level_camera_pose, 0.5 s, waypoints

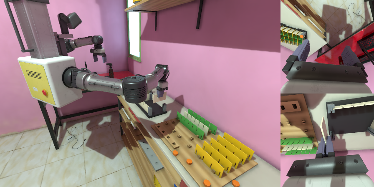R 133 385 819, 0 100 0, -50 0 87, 2. L -364 220 1210, 0 100 0, -88 0 48, 94. Base. Camera 557, 0 41 91, 100 1 0
R533596455500600500450500587002 L409555552500600500412500548094 B500500500

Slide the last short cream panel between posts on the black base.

R531605460500600500456500590000
